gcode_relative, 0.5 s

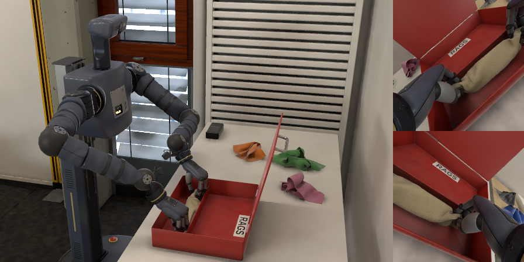R 528 -372 835, 2 7 -100, 100 8 2, 0, tips 18 44 122, 28 55 126, 4 50 124, -13 48 122, -27 49 109. L 507 -142 835, 1 -14 -99, -99 16 -3, 0, tips 18 -41 123, 22 -56 126, 4 -52 125, -12 -49 122, -27 -50 109. Base. Camera 1031 -1624 1747, -31 87 -38, 94 33 0

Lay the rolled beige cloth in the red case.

T1 G91 G1 X0.4 Y-0.2 Z-0.2
T2 G91 G1 X0.6 Y0.2 Z-0.4
T2 M100 (thumb) 0.0 -1.9 -0.8
T2 M100 (index) -0.7 1.5 -0.9
T2 M100 (ring) 0.0 1.8 0.0
T2 M100 (little) -0.1 1.0 0.0
